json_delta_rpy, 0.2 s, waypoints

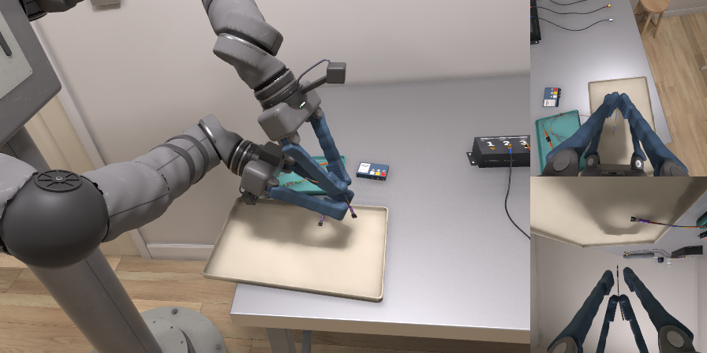R 666 -90 91, 88 -32 -34, 29 95 -13, 20. L 664 -90 134, 45 -22 -86, -43 -90 0, 0. Camera 663 -581 548, -18 77 -61, 98 10 -15

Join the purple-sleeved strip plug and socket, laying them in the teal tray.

{"right": {"position": {"x": 0.1, "y": 0.1, "z": 0.1}}, "left": {"position": {"x": -0.4, "y": 0.5, "z": 0.5}, "rotation": {"roll": 0.0, "pitch": 0.0, "yaw": -0.8}}}
